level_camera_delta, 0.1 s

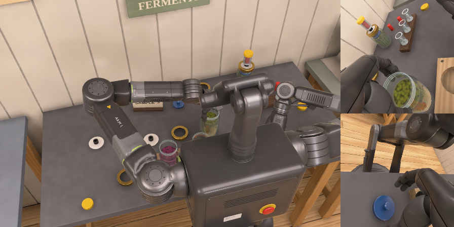R 369 1077 779, 0 100 -1, -42 -1 -91, 77, tips 15 1 124, 24 93 125, 6 93 125, -10 40 66, -21 39 59. L 111 960 846, 0 100 0, -64 0 -77, 59, tips 15 -9 125, 24 -82 125, 6 -82 125, -10 -43 56, -22 -42 51. Base. Camera 1134, -4 75 66, 100 5 0

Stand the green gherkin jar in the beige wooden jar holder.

R500507500501499500499t500500501i500500500m500500500r500501500l500500500 L549503469500491500485t501467494i499517498m499517496r500500500l500500500 B500500500
